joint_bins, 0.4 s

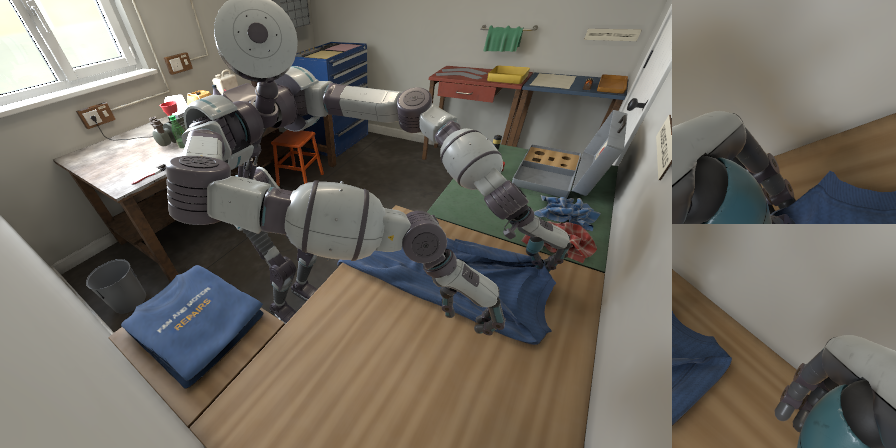R joints 134 39 -116 75 86 -43 32, 961 -249 164, 0 0 -100, 99 17 0, 44, tips 21 26 153, 30 90 155, 6 91 154. L joints 121 13 -115 48 61 -52 77, 1077 123 66, 14 5 -99, -92 -35 -15, 0, tips 20 -50 151, 30 -66 154, 6 -66 153. Torso joints 396. Base. Camera 1018 -730 797, -51 59 -63, 80 60 -8

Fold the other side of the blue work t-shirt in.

128 128 128 128 128 128 128 95 128 128 128 128 128 128 128 128 128 122 131 126 115 136 170 89 0 128 128 128 128 128 128 129 128 127 127 128 128 128
